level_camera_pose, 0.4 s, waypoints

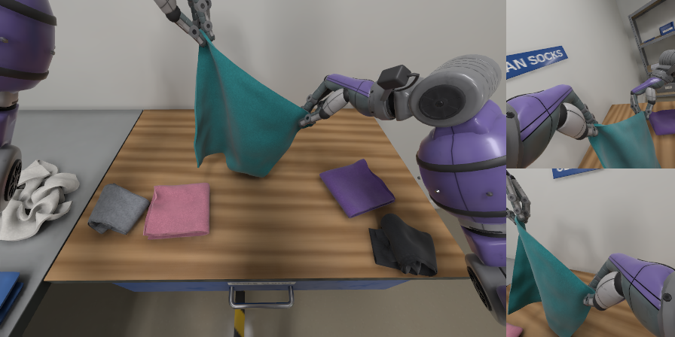R 104 252 350, -62 78 10, -7 -18 98, 0, tips 14 39 125, 18 53 126, 4 52 126, -12 47 121. L -82 112 385, 41 91 12, -68 38 -62, 0, tips 14 -40 125, 21 -52 126, 5 -49 124, -13 -47 121. Base. Head 0 50. Camera 1254, 0 77 64, 100 0 0
R526563337438578510493482598000t500500500i500500500m500500500r500500500 L479528346541591512432538438000t500500500i500500500m500500500r500500500 B500500500 E500500

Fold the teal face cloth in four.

R532553335453586519490473596000t504528487i502482492m501491495 L477534343534592520445537425000t504471486i498520491m500506497 E500499
